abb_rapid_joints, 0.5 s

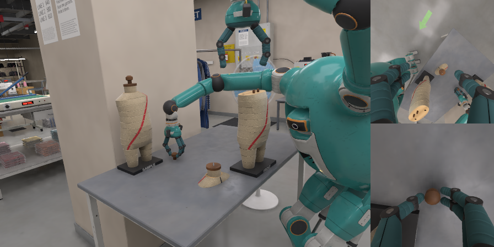R joints 104 62 -89 70 98 -72 -115, 620 -293 752, 0 0 -100, -82 57 0, 31, tips 0 -24 145, 12 24 147, -12 24 147. L joints 154 74 -81 92 -53 115 45, 428 204 1185, 0 0 -100, 97 -25 0, 89, tips 0 54 146, 12 -52 147, -12 -53 147. Torso joints 378. Base. Camera 658 878 1195, -9 -97 -24, -99 11 -7
T_ROB_R: MoveAbsJ [104.4,61.5,-89.4,69.9,98.2,-72.0,-114.7], vmax, fine, tool0;
T_ROB_R: g_MoveTo 31.3;
T_ROB_R: Set_thumb [0.0,-24.4,145.3];
T_ROB_R: Set_index [11.5,24.1,146.7];
T_ROB_R: Set_middle [-11.5,24.0,146.6];
T_ROB_L: MoveAbsJ [153.7,73.6,-81.1,91.8,-53.1,114.8,45.0], vmax, fine, tool0;
T_ROB_L: g_MoveTo 89.3;
T_ROB_L: Set_thumb [0.0,53.9,145.7];
T_ROB_L: Set_index [11.5,-52.3,146.7];
T_ROB_L: Set_middle [-11.5,-52.6,146.6];
Set_torso [378.3];
Set_base [0.0,0.0,0.0];

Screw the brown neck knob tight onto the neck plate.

T_ROB_R: MoveAbsJ [104.3,61.4,-89.4,69.8,98.1,-71.8,-114.8], vmax, fine, tool0;
T_ROB_R: g_MoveTo 9.3;
T_ROB_R: Set_thumb [0.0,-9.8,140.9];
T_ROB_R: Set_index [11.5,12.0,144.1];
T_ROB_R: Set_middle [-11.5,12.1,144.1];
T_ROB_L: g_MoveTo 89.8;
T_ROB_L: Set_thumb [0.0,54.9,145.6];
T_ROB_L: Set_index [11.5,-52.7,146.7];
T_ROB_L: Set_middle [-11.5,-53.0,146.5];
Set_base [-0.1,0.1,0.0];
